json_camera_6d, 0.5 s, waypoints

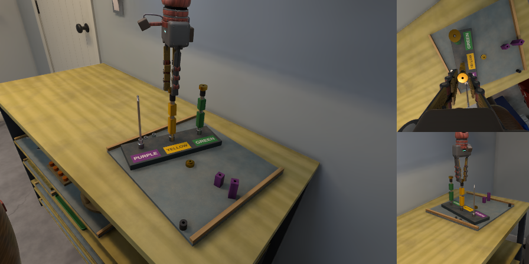R -74 -134 694, -9 84 54, 36 53 -76, 26. Base. Camera 496, 8 -83 -54
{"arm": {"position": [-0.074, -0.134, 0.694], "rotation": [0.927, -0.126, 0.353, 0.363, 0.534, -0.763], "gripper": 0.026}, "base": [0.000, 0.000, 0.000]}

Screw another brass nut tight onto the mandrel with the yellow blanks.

{"arm": {"position": [-0.074, -0.134, 0.694], "rotation": [0.764, 0.411, -0.497, -0.638, 0.370, -0.675], "gripper": 0.022}, "base": [0.000, 0.000, 0.000]}
